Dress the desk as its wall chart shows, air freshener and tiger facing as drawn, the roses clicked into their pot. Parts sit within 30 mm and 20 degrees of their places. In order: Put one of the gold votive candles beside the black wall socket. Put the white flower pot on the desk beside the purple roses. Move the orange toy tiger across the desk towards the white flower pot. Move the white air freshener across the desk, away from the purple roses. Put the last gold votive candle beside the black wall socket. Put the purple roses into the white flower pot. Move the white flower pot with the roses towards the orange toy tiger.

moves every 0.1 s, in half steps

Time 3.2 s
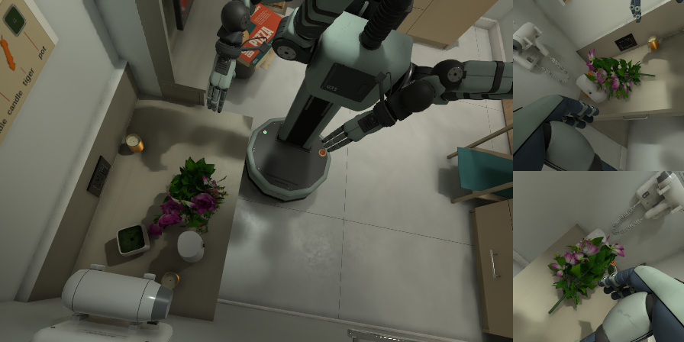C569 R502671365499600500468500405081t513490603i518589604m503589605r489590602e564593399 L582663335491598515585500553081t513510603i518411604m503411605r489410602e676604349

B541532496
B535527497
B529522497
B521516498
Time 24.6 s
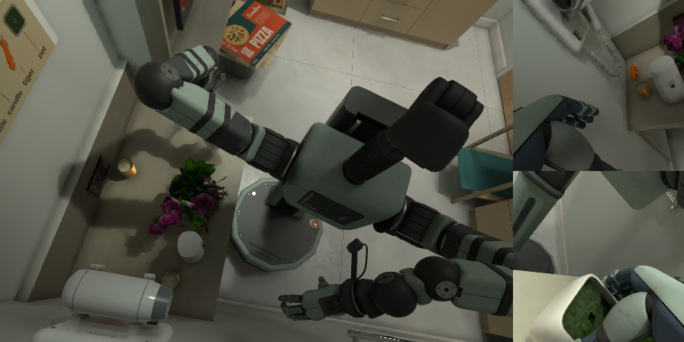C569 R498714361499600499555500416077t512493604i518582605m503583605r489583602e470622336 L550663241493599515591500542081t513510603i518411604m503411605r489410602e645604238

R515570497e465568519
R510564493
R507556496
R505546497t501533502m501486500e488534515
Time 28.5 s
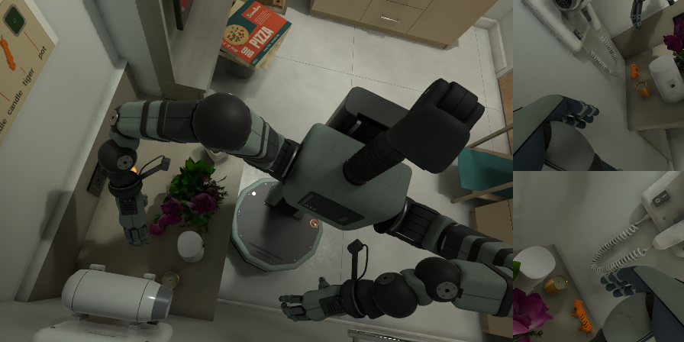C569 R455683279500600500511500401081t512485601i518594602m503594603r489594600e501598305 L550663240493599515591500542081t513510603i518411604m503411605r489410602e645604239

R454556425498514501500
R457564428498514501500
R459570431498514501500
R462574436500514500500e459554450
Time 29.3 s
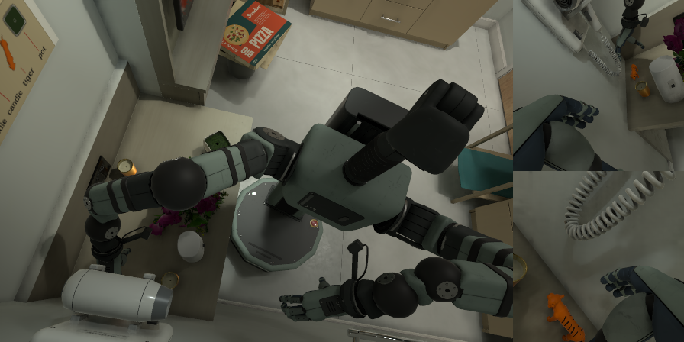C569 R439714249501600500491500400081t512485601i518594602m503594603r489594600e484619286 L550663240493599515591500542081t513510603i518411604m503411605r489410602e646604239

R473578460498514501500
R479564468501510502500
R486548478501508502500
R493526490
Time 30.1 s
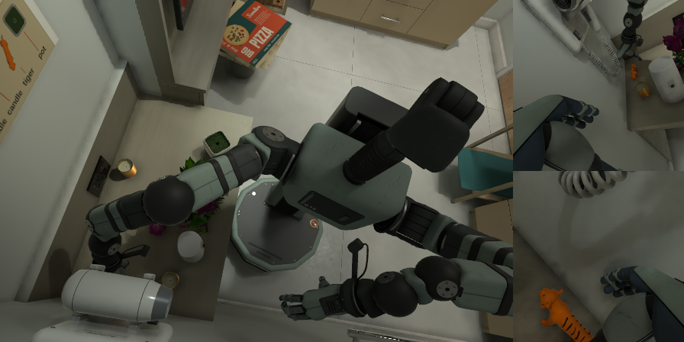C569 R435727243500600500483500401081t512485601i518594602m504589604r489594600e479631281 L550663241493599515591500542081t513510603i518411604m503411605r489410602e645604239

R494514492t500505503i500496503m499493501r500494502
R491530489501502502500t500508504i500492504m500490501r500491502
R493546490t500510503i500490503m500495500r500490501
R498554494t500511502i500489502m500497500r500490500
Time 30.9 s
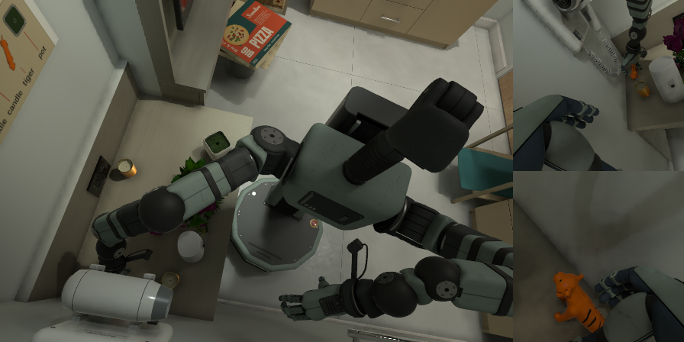C569 R433741241499600499482499402062t513500605i517578606m504572606r489577602e475642279 L550663241493599515591500542081t513510603i518411604m503411605r489410602e645604239

hold
Ri500499500m500503500
Rt500507500i500497500m500496499r500494500
R501500497t501511500i500494500m500494499r500492500
R502502499t501513500i500492500m500494499r500492500
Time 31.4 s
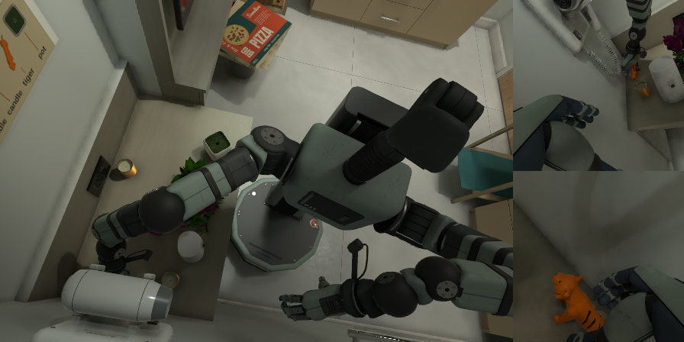C569 R433741241499600499482499402047t513509605i517572605m503566605r490570602e475642279 L550663241493599515591500542081t513510603i518411604m503411605r489410602e645604239

Rt501512499i500491500m500495500r500493500
R501502502t500511498i500491499m500494499r500492500
R502502503t500511498i500491499m500492499r500491500
Rt500510498i500491499m500491499r500491500
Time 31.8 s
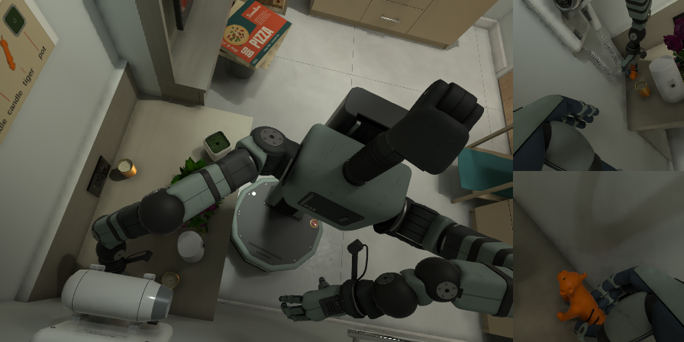C569 R433742240500600500483500402025t513522603i517561605m503558604r490561602e475643279 L550663240493599515591500542081t513510603i518411604m503411605r489410602e646604239

R502500503t500508498i500493499m500492499r500492500
R501500502t499494501i500501500m500502501r500499500
R501502502t499496501i500502501m500502501r500499500
Rt500503500i500500501m500501501r500498500
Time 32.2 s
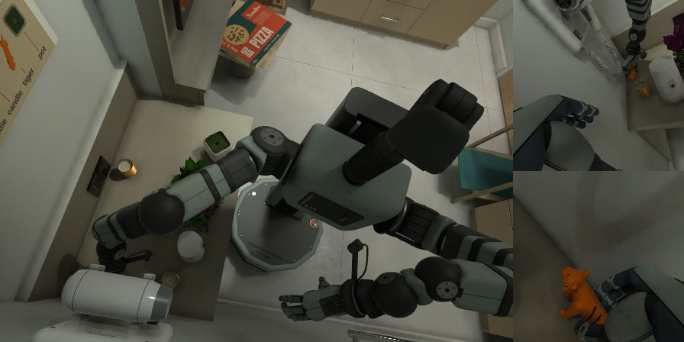C569 R433743241500600500483500402025t513521604i517560605m503558605r489557602e475643279 L550663240493599515591500542081t513510603i518411604m503411605r489410602e646604239

Rt501511498i500494499m500497499r500498500
R503494501t501513497i500492498m500496499
R503482501t499498501i500501500m500498500
R503472501t499498501i500500501m500501501r500498500
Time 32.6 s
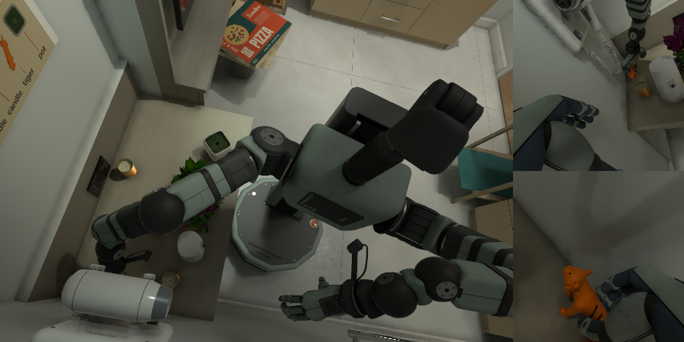C569 R433741241500600500482500402018t513526604i517557605m503556605r490555602e475642279 L550663240493599515591500542081t513510603i518411604m503411605r489410602e646604239

R503466501t500504499i500497500m500499500
R503464501t501511497i500493499m500498499r500498500
R503476501i500493498m500497499
Rt501511497i500492498m500496499r500497499
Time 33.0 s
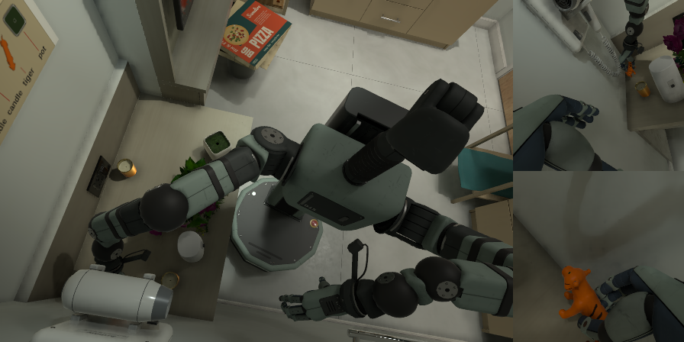C569 R434735241500600500482500402016t513527603i518556605m503555605r489554602e477637280 L550663241493599515591500542081t513510603i518411604m503411605r489410602e646604239

R501498502t500510497
hold
R502496503t500511497
R503478515500502500500
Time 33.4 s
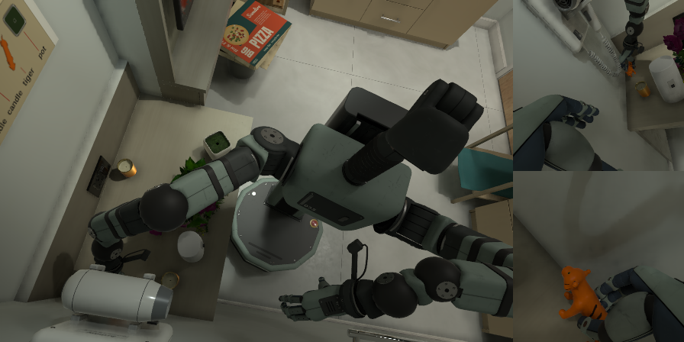C569 R433735241500600500482500402016t513527604i518556605m503554605r489553602e477637280 L550663240493599516591500542081t513510603i518411604m503411605r489410602e646604239

R503458527
R507436539500504500500
R507422550500506500500
R506416559498506501500t500509497i500494498r500499500
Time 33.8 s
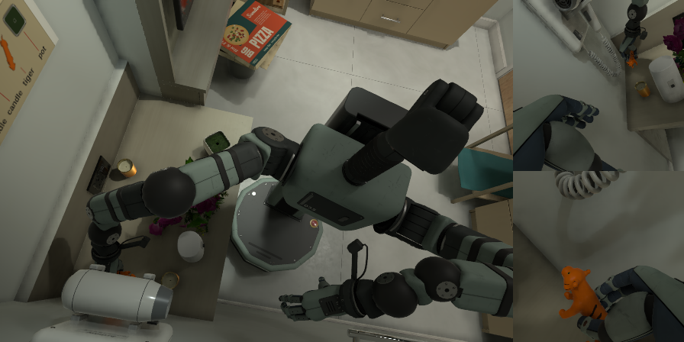C569 R434721250499600500479500402016t513527604i518556605m503554605r489553602e480626284 L550663241493599515591500542081t513510603i518411604m503411605r489410602e646604239

R507416565498508501500
R506420570500508500500t500508498i500494499m500498500e529444533
R506422573500506500500r501498499
R506428578500506500500t500510497m500497499
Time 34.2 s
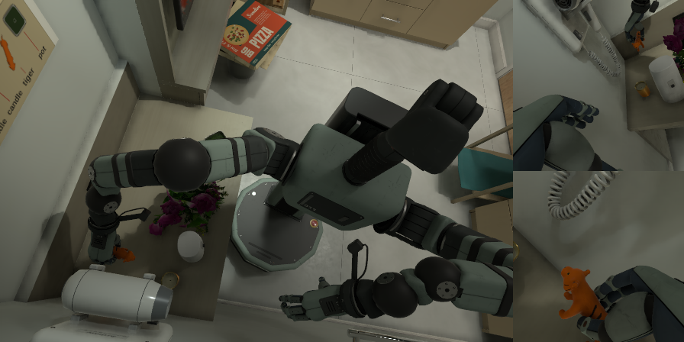C569 R435703266499600499473499404016t513526604i518556605m503554605r490553602e486613293 L550663240493599516591500542081t513510603i518411604m503411605r489410602e646604239

R508434584500506500500t500510497m500498499
R508442588500506500500t499507498i499495499r500499500
R509450593500508500500t499506499i499496499m500499500r499500500
R510460597500508500500t499505499i500497499
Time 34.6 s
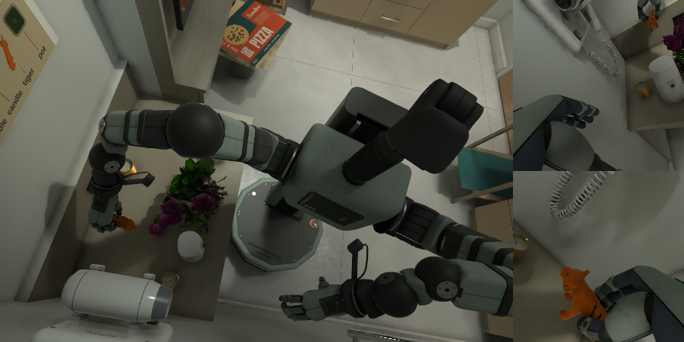C569 R436692286498600499468498405016t513526604i517556605m503554605r489553602e491604304 L550663241493599516591500542081t513510603i518411604m503411605r489410602e646604239

R508472603500506500500t500504499m501500500e500488536
R508486605500506500500t500503499i500498499e487500528
R508498605500506500500t500502500i500499500e481502537
R508512603500506500500r501500500e478506551
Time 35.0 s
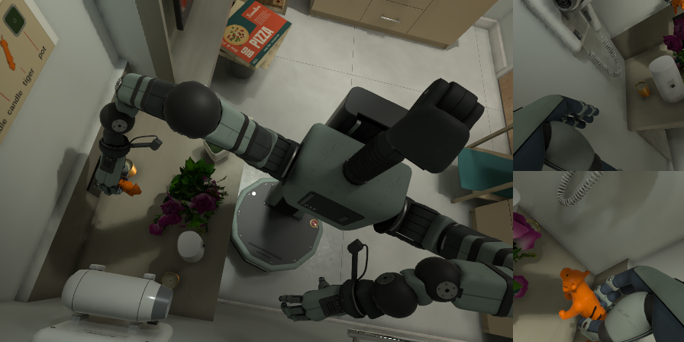C569 R437690308498600499463498407018t513525604i518556605m504555605r489553602e489603312 L550663240493599516591500542081t513510603i518411604m503411605r489410602e645604239

R510524601500508500500t500505498i500497499r501499500
R508536598500508500500t500505498i500497499
R507546594500506500500t500505499m499498500r500499500
R508556588501506502500t500506499i500496500
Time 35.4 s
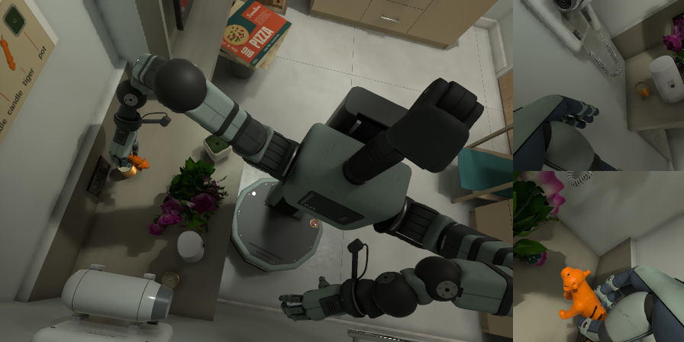C569 R439699329498600498459498409017t513526604i518556605m503554605r490553602e483607326 L550663241493599515591500542081t513510603i518411604m503411605r489410602e645604239

R508562584501508502500t501510498i500494499m500496499
R508568577501508502500t501511497r500498499
R507574572500508500500t500507498i500495499m500497499r500499500e452566547
R507576568500508500500t500505499i500496499m500498499e452574544
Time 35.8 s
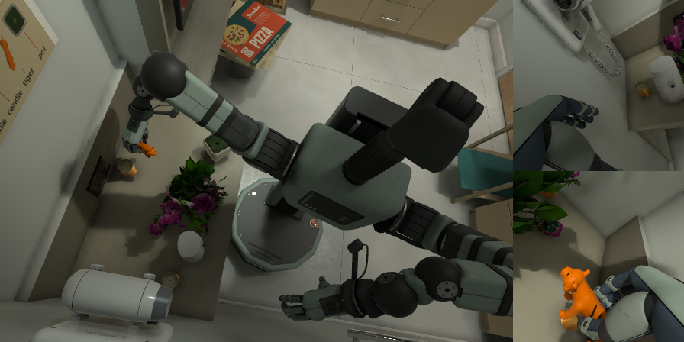C569 R440715346498600498453498412016t513526604i518555606m503554605r490553602e474618338 L550663241493599515591500542081t513510603i518411604m503411605r489410602e646604239

R507574560501506502500t500503499i500497499m500499499
R507570550501506502500t500503499i500498499
R506564544501506502500t500502500i499499500e478564536
R507558539500504500500e477568527
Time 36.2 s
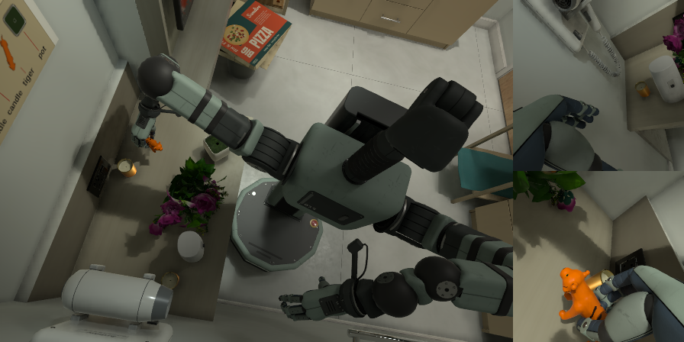C569 R441730357497600499450497413017t513525605i518556605m503554605r490553602e467633348 L550663241493599515591500542081t513510603i518411604m503411605r489410602e646604238

R506554534500504500500t500503499m500499500e483564526
R503550527499504503500t500503499e487558521
R503544519499504503500t500502499e490550514
R503532512e493536507
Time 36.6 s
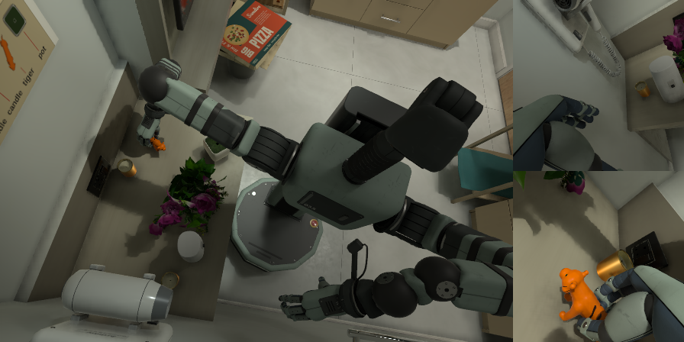C569 R441741362496600498448497415017t513525604i517556606m503554605r490553602e464645352 L550663241493599515591500542081t513510603i518411604m503411605r489410602e646604238

R503520505t500501500e497522507
R503510501m500500501
Ri501499500
Rm500500499
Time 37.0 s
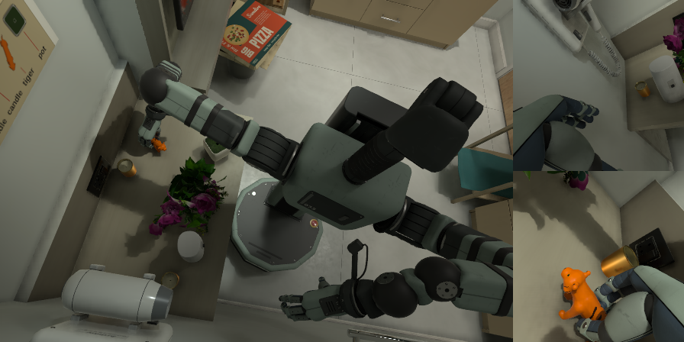C569 R441743362496600499448497415018t513524605i517556606m503554606r490553602e464648353 L550663240493599515591500542081t513510603i518411604m503411605r489410602e646604238

Rm500499499
Rt500501500
R501496502i499500500m500500501
Rt500499500r500501500
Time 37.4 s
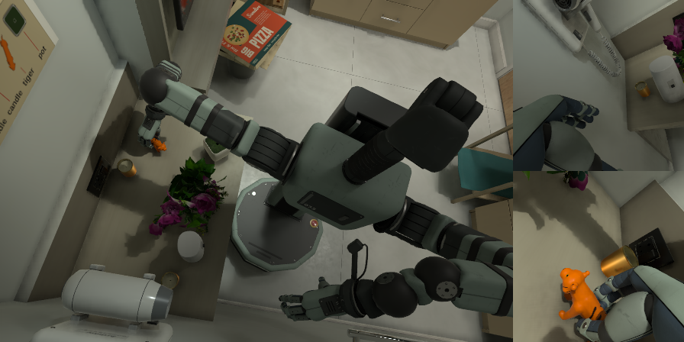C569 R441743362496600499448497415018t513524605i518556606m503554606r490553602e464648353 L550663241493599515591500542081t513510603i518411604m503411605r489410602e646604238

R503496501i500501500m500501501
R503496501t500499500i500501500m500502500r500502500
R503494501t500499500i500502500r500502500
R503490501t500497500i500504500m500504500r500503500
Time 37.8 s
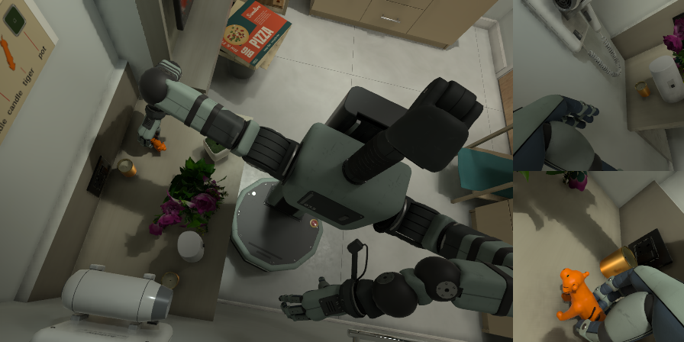C569 R441742362496600499448497415021t512523605i517557606m503556606r490555602e464648353 L550663241493599515591500542081t513510603i518411604m503411605r489410602e646604238

R503474501t500494500i500506500m500507500r500507500
R504454499500498500500t500491500i500508500m500509500r500509500
R513434494500490500500t500489499i500509499m500510499r500512500
R519424485500482500500t500488499i500510499m500511499r500511500
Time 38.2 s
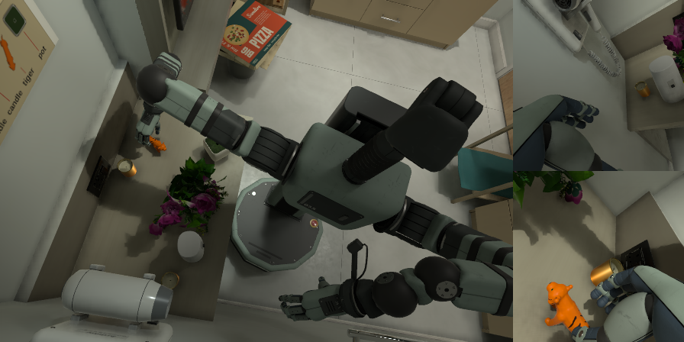C569 R443731361496600499452497412041t512513605i517566606m503566606r489566602e464642350 L550663241493599515591500542081t513510603i518411604m503411605r489410602e646604238

R524424474500474500500t500488500i500511500m500511500r500512500
R529428468500466500500t500488500i500511500m500511500r500512500
R534430465500462500500t500488500i500511500m500511500r500512500
R535430462500462500500t500489500i500508500m500511500r500512500e531436474
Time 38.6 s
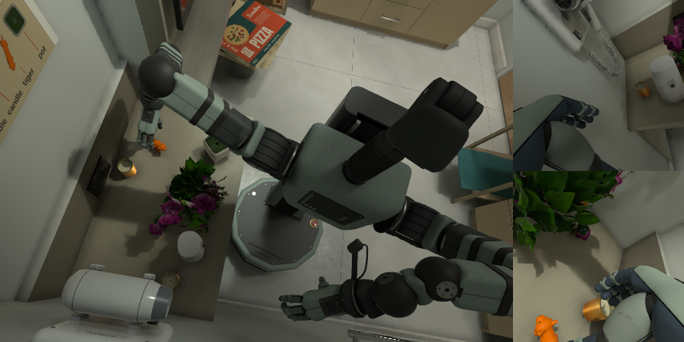C569 R449716354496600498475497403069t512499604i517580606m503580606r489580603e469627345 L550663241493599515591500542081t513510603i518411604m503411605r489410602e646604238

R535432459502462499500t500489499i500511499m500511500r500510500e537434473
R537434458502462499500t500489497i500511497m500512498r500511498e542434472
R540436456499464498500t500490496i500510496m500510497r500509497e546436472
R541440453499464498500e548442471
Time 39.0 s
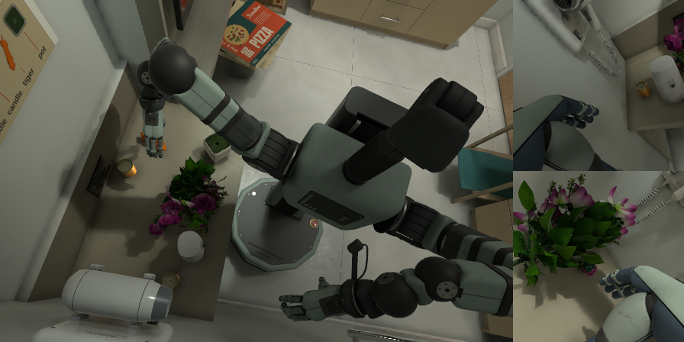C569 R457702344497600498503498400081t512486602i518592602m503593604r489593601e478613338 L550663240493599515591500542081t513510603i518411604m503411605r489410602e646604239

R542442451500462500500t500497498e548448463
R542446448500462500500e550452459
R544450447502464499500e547462454
R545452446500464500500t501500500e542468448
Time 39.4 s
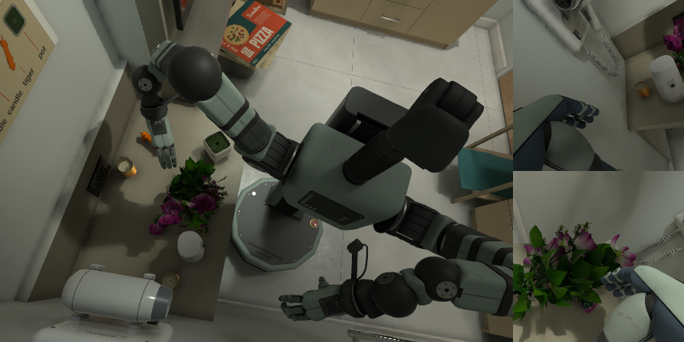C569 R466690333498600498531499405081t512485601i518594601m503595603r489595600e489602329 L550663241493599515591500542081t513510603i518411604m503411605r489410602e645604238

R546454443499462498500e549468455
R545458441499462498500e554470459
R545462438500464500500e551478454
R546466436500464500500t499500500e553480460
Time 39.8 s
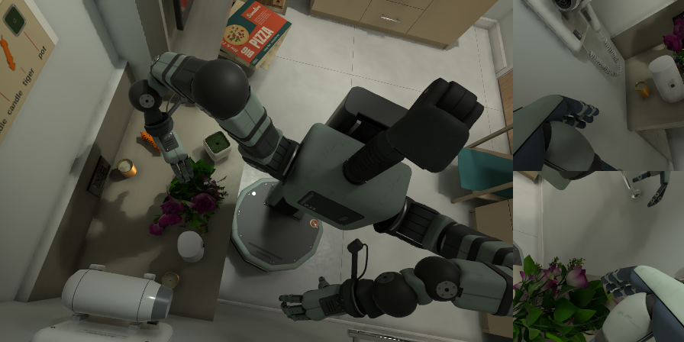C569 R475682319498600498556500417081t513485601i518594601m503595603r489595600e500596318 L550663241493599515591500542081t513510603i518411604m503411605r489410602e645604239

R545472434502462499500e556480472
R544476432500462500500
R544480429499464498500
R543484428499464498500e537496476
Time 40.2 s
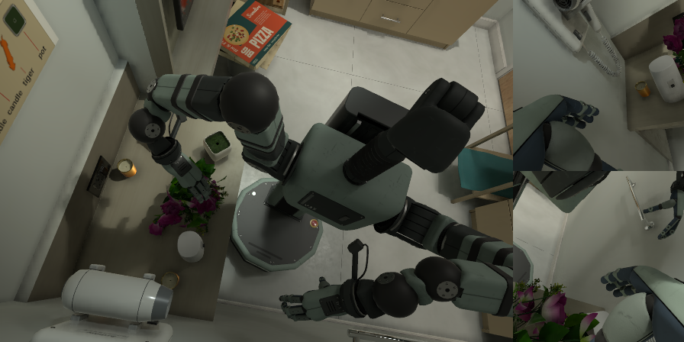C569 R485677304499600499577500437081t512485601i518594601m503595603r489595600e511593311 L550663240493599515591500542081t513510603i518411604m503411605r489410602e645604239

R538490427500464500500e530496484
R535496426500464500500e518500481
R532506426500464500500e505502482
R527514425500464500500e492508477
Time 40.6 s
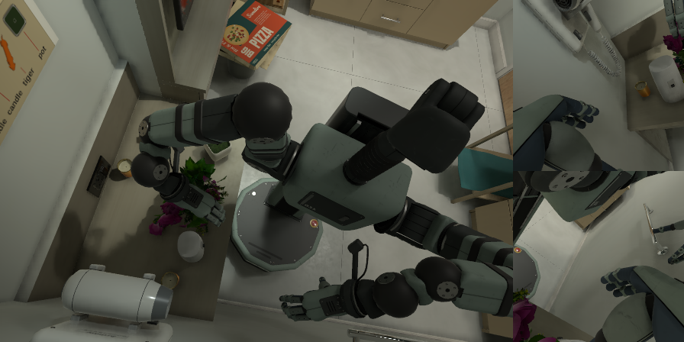C569 R492677287499600500592500460081t512485601i518594601m503595603r489595600e516593307 L550663240493599515591500542081t513510603i518411604m503411605r489410602e645604239

R516524427499462498500e477514465
R504536430499462498500e461520463
R490548442497464499500e452530453
R477556455497464499500e449540442
